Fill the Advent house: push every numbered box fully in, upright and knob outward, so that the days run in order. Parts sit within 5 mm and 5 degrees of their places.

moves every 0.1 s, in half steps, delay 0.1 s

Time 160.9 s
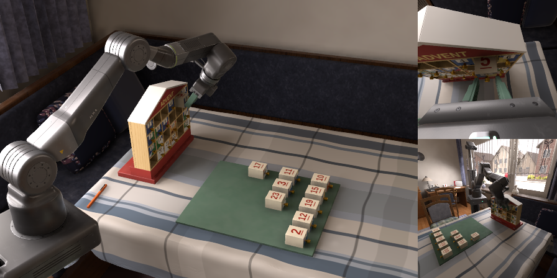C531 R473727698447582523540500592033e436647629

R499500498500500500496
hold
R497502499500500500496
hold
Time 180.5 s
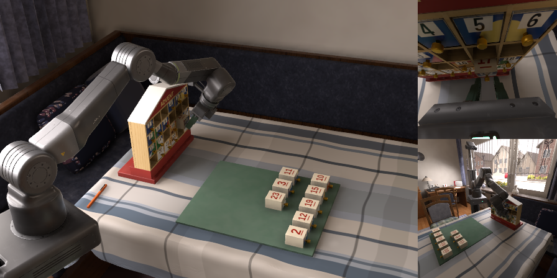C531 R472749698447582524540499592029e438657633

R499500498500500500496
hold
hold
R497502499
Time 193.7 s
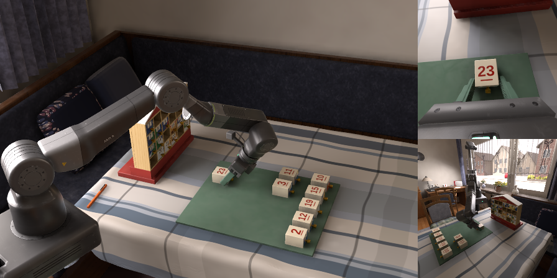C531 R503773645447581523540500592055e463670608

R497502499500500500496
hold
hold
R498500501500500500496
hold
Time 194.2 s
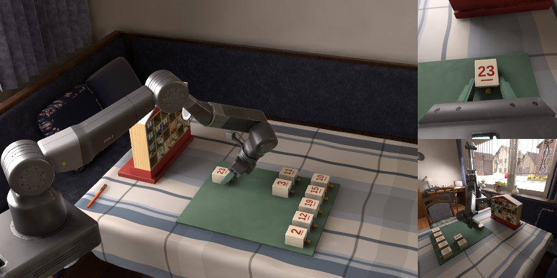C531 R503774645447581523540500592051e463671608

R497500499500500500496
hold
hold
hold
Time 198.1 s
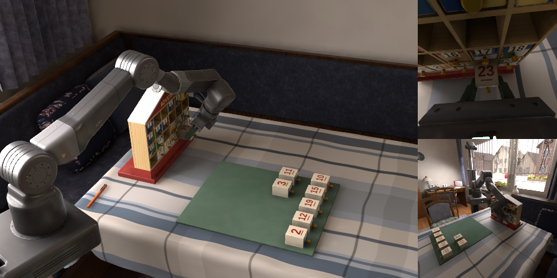C531 R471760699446581523540500592045e440665635

R485500506
R473500510
R470500511
R475500509502500499510
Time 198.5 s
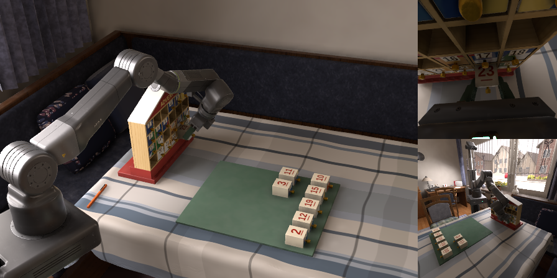C531 R469760700447581523540500592045e438663635

R485500506502498499508
hold
hold
R501500497
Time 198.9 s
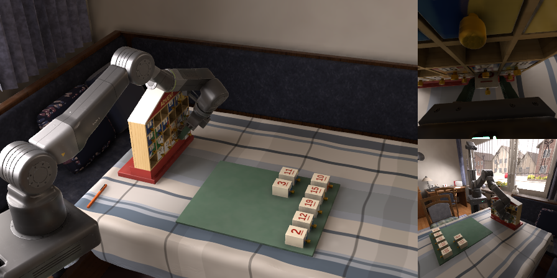C531 R465760701447581523539499592055e437662636

R513500491500502500500
R527502486
R528502485
R523500488
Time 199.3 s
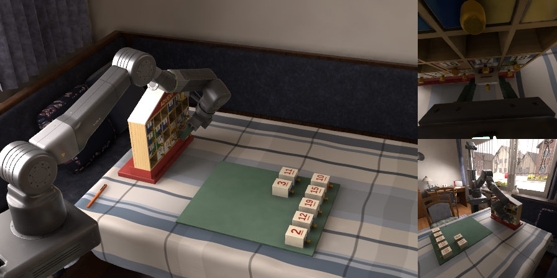C531 R468760700447581523540500592053e438663635

R514500493
hold
hold
R497500499500500500496
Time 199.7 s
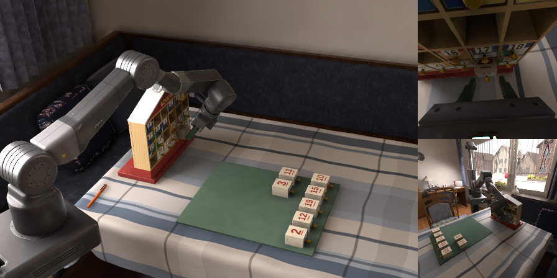C531 R472760698447581524540499592053e440665634

hold
hold
hold
R499502498500500500496
hold
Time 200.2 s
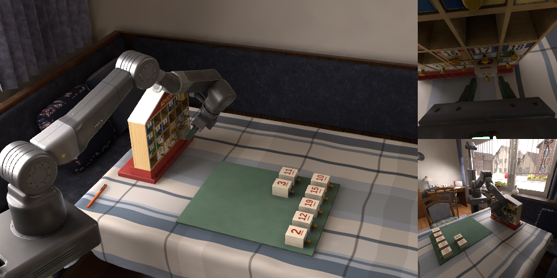C531 R472760698447581523540500592049e440665635

R499500498500500500496
hold
R499500498500500500496
hold
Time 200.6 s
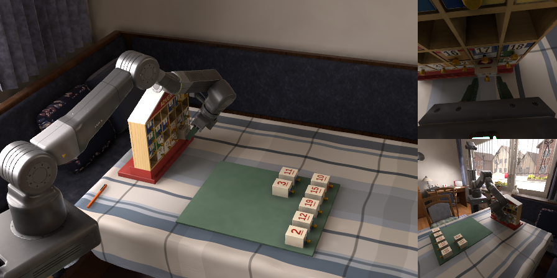C531 R472760698447581523540500592041e440665635

R499502498500500500496
hold
R497500499500500500496
hold
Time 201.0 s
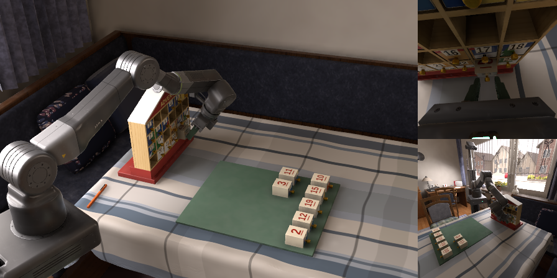C531 R472760698447581523540500592033e440665635

R499500498500500500496
hold
R499500498500500500496
hold
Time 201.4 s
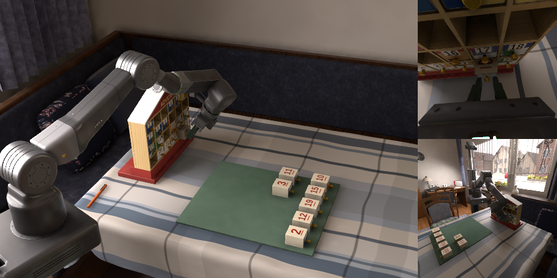C531 R472760698446581523540500592025e440665635

R496500500
R487502505
R476502510
R470500511
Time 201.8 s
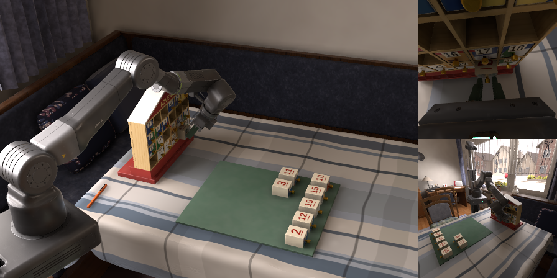C531 R471760699446581523540500592021e440664635

R469500510
R475500509
R481500508
hold
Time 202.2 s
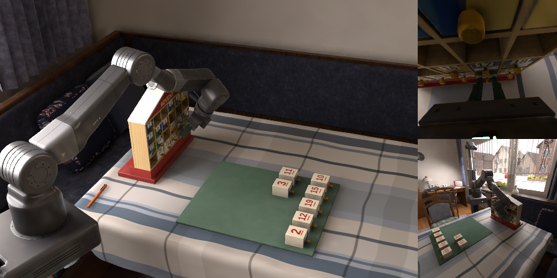C531 R465760701447581523540500592021e437662636

hold
R497500499
hold
R501502497502500499534
R519502490
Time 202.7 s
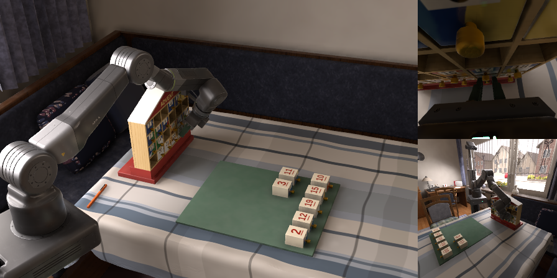C531 R464760702447581523540500592021e436662637

R544500477499500498500
R568496457497500495500
R585490442496500488500
R588486431494500485500
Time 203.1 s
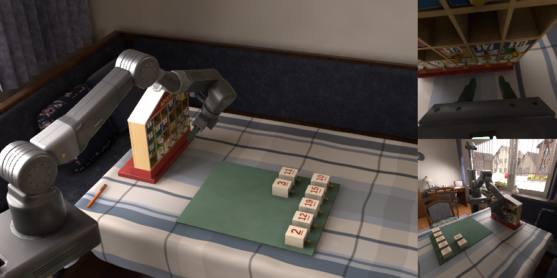C531 R475760695449583522540500592055e440664634

R588482426493500483500
R584480424492500484500
R582480420491500482500
R582480420492498481500
